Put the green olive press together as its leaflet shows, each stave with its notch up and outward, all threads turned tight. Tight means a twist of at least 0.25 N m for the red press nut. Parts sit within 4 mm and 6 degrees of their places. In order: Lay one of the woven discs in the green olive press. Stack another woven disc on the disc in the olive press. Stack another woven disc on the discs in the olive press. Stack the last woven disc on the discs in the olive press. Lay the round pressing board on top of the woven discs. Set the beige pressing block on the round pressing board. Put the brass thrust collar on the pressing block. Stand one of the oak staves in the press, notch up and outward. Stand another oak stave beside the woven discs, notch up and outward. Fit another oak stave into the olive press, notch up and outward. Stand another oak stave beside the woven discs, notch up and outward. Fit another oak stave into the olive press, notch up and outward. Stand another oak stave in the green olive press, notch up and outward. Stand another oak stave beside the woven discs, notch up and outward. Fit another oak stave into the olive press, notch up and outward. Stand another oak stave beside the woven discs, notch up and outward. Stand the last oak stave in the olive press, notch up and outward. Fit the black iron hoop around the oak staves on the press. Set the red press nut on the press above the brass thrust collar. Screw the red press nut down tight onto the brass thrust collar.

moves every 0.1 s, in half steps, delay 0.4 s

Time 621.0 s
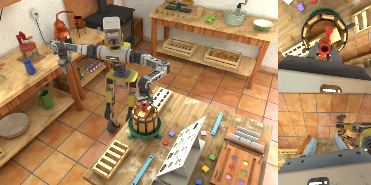C543 R349758597500600500528500596058e315732654 L500778514499600501405500469039e537738574

L499502502500564500500e500500500
L499502502500560500500
L499502502500538500500
hold
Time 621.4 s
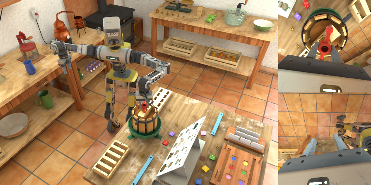C543 R349758597500600500528500596058e315732654 L500778514500600502400500503039e537738573

L499502502500504500500
hold
hold
L500498500
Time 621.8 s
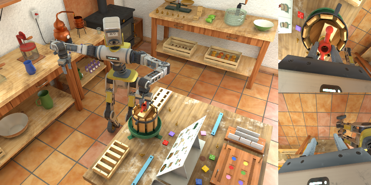C543 R349758597500600500528500596058e315732654 L500778514500600502407500536039e537739573

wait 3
L500500500500500500540
L500500500500500500540
L500500500500500500540
L500500500500500500532
hold
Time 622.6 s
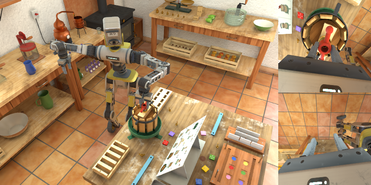C543 R349758597500600500528500596058e315732654 L500778514500600502407500537039e537739573

hold
hold
L493500502
L487502507
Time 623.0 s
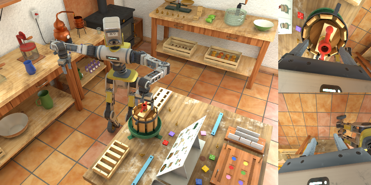C543 R349758597500600500528500596058e315732654 L500778514500600502407500537110e537739573

L481500508497500500500
L481498505
L466498482
L446500456
L424500464
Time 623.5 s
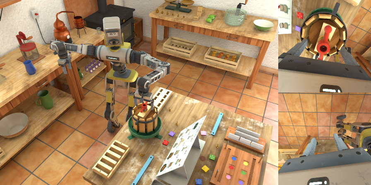C543 R349758597500600500528500596058e315732654 L498778515500600501407500537110e537739573

L413502499
L426500541e490492497
L447500573
L490500586499500502500
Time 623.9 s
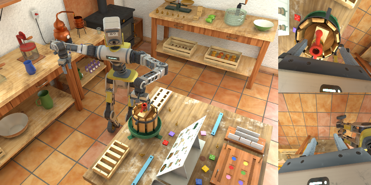C543 R349758597500600500528500596058e315732654 L491778511500600500407500537110e531738569

L530502583
L566502558
L586500526
L585502482
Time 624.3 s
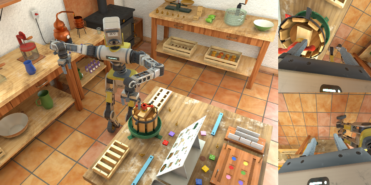C543 R349758597500600500528500596058e315732654 L476778518501600500407501537110e527737567

L572502449
L535502421e471490478
L495502411
L453502426
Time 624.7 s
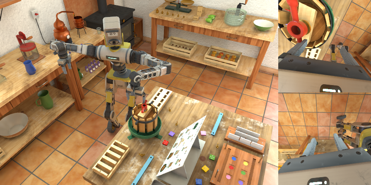C543 R349758597500600500528500596058e315732654 L487778529499600499407500538110e541740576

L425502453
L414502494
L417500532
L443500567e516494509
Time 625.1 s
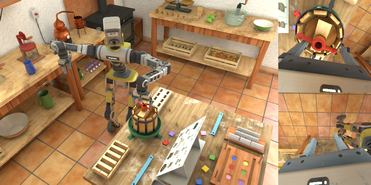C543 R349758597500600500528500596058e315732654 L495779515499600500407499537110e536739573

L479500587
L524500584
L560502566
L584502529
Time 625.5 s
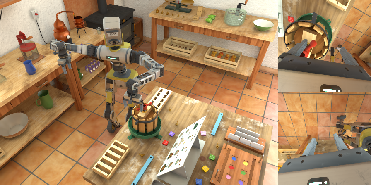C543 R349758597500600500528500596058e315732654 L479779513500600500407500537110e525738566

L589502490
L571502454
L543502424
L500502414e446486459
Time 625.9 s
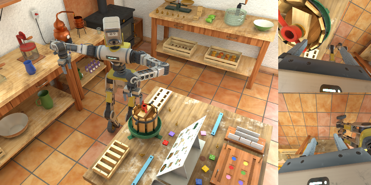C543 R349758597500600500528500596058e315732654 L482779529500600499407500538110e537739573

L461502420e426484448
L431500449e430488457
L413502486e443492466
L418502528e475496486
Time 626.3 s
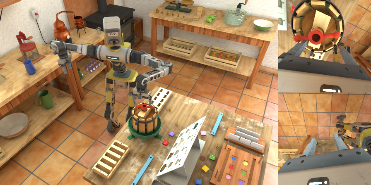C543 R349758597500600500528500596058e315732654 L496779521499600500407499538109e540741575

L434500563e508496506
L477500583
L516500588
L555502567
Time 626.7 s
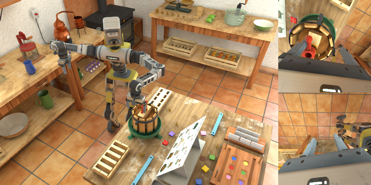C543 R349758597500600500528500596058e315732654 L484780510500600501407500537110e526738567

L582502538
L588502494
L577502458
L546502430
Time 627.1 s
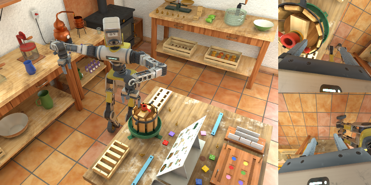C543 R349758597500600500528500596058e315732654 L478780525500600499407500538110e533738571

L510502412e449488458
L465502420e431484449
L432500441e425486453
L415502483
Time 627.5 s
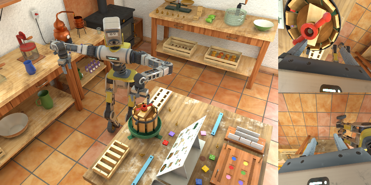C543 R349758597500600500528500596058e315732654 L494780526499600500407500538109e542741577

L413502522
L436502557
L468500581
L512500587
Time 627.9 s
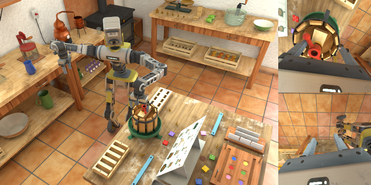C543 R349758597500600500528500596058e315732654 L489781510500600501407499537110e529739568

L548500575e569506545
L577502541e567504551
L589502502
L576502463
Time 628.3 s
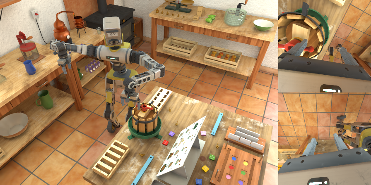C543 R349758597500600500528500596058e315732654 L476781520500600500407500537110e529739568

L557502433
L523502424
L493502434
L478500453
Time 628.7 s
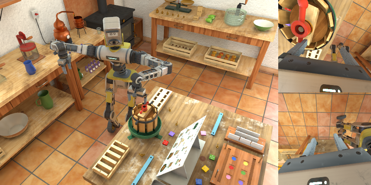C543 R349758597500600500528500596058e315732654 L490781529499600499407500538109e542741577

L476500469
L479500481
L481500488
L488500493
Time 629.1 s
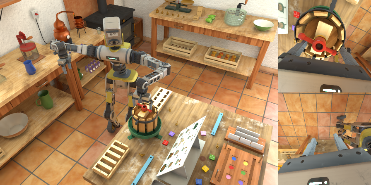C543 R349758597500600500528500596058e315732654 L495782515500600501407499537110e536741573

hold
hold
hold
L498500499
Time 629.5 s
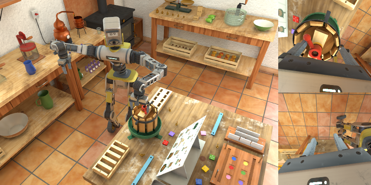C543 R349758597500600500528500596058e315732654 L491782510500600500407500537110e531740569

L494500498
L491500496
L486500495
L486500495
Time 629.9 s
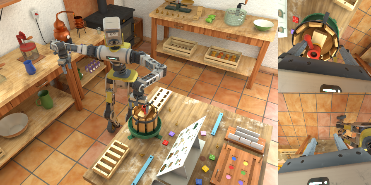C543 R349758597500600500528500596058e315732654 L490782510500600500407500537110e530740569

L484500495
L484500495
L485500496
L485500496
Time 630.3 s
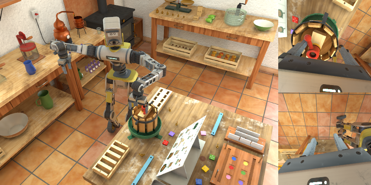C543 R349758597500600500528500596058e315732654 L489782510500600500407500536110e529740568

L484500495
L500500497500500500500
L502500497499502502500
hold
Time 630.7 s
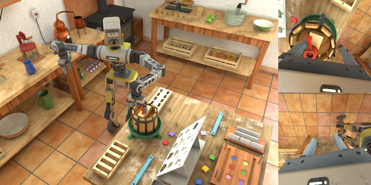C543 R349758597500600500528500596058e315732654 L487782510500600500407500536110e528740567

hold
hold
hold
L492500497500502500500
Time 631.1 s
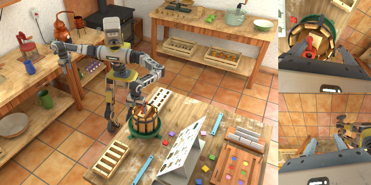C543 R349758597500600500528500596058e315732654 L486782509500600500407500536110e527740567

L486502495500504500500
L485502496
L488500499500502500500
hold
L491500498
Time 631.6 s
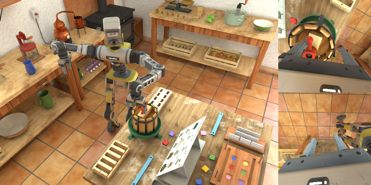C543 R349758597500600500528500596058e315732654 L486782509500600500407500537110e527740567

hold
hold
L487500497
L483500499
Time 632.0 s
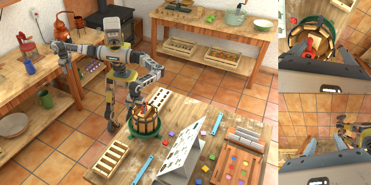C543 R350758597500600500528500596058e315732654 L486782509501600500407501536110e526740566

hold
hold
hold
L486500499
L483500499
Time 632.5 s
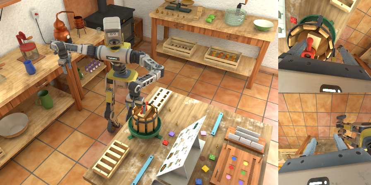C543 R350758597500600500528500596058e315732654 L485782509501600500407501536110e526740566

hold
hold
hold
L510498503
L533492503
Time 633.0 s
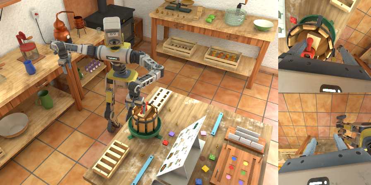C543 R350758597500600500528500596058e315732654 L485782509501600500407501536110e525740566

L536468502
L522442501
L517424498
L529424495497500500500
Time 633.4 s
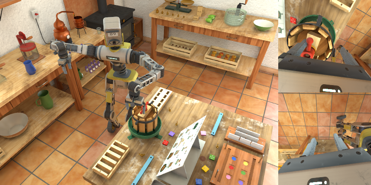C543 R349758597500600500528500596058e315732654 L485782509501600500407501537110e526740566

L561450489492500501500e521478519
L593478483488500503500
L611494480486500505500
L618498477485500503500
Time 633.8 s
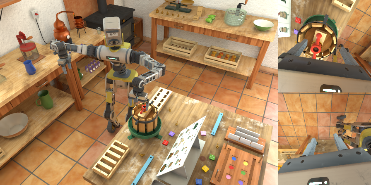C543 R349758597500600500528500596058e315732654 L491771509500600500407500538110e527737568

L620500478485500503500
L620500478485500503500
L615500478485500503500
L607500479485500503500e513498513
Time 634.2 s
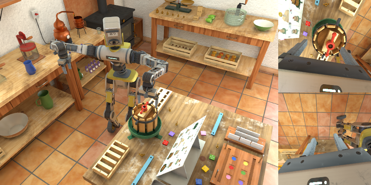C543 R349758597500600500528500596058e315732654 L508764505497600492407501538110e534735573

L585500484489500501500e505494506
L560498488492500501500
L529498492
L510500497
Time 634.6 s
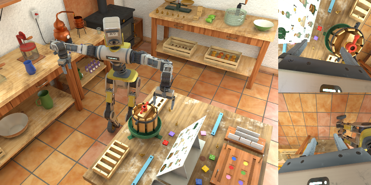C543 R349758597500600500528500596058e315732654 L534764500494598481408502538110e541737577

hold
hold
hold
hold
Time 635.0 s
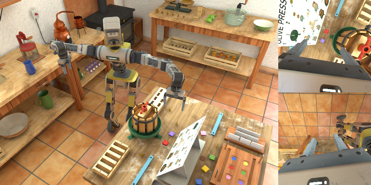C543 R349758597500600500528500596058e315732654 L547764497492597476408502538110e541736578

hold
hold
hold
hold
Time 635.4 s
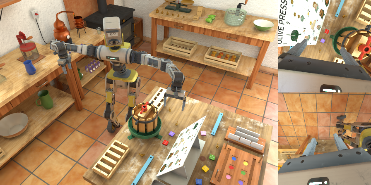C543 R349758597500600500528500596058e315732654 L547764497493597475408503538110e541736578

hold
hold
hold
hold
